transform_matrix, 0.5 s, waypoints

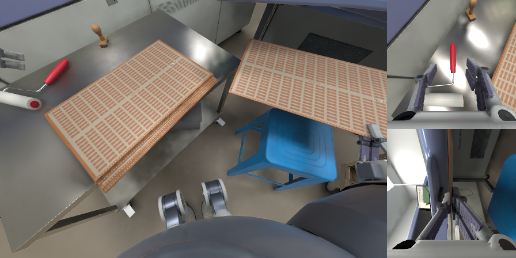R 162 -530 636, 89 -46 1, 1 0 -100, 2. L 631 420 710, 57 -23 -79, -49 -87 -10, 65. Camera 164 -16 970, 37 -10 -92, -27 -96 0
right matrix: -0.456 0.008 0.890 0.162 -0.890 -0.002 -0.456 -0.530 -0.002 -1.000 0.008 0.636; gripper: 0.002
left matrix: 0.666 -0.488 0.565 0.631 -0.442 -0.868 -0.228 0.420 0.602 -0.098 -0.793 0.710; gripper: 0.065

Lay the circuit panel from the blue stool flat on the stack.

right matrix: -0.130 0.047 0.990 0.310 -0.991 0.018 -0.131 -0.394 -0.024 -0.999 0.044 0.644; gripper: 0.000
left matrix: 0.665 -0.488 0.565 0.631 -0.441 -0.867 -0.230 0.420 0.602 -0.097 -0.793 0.710
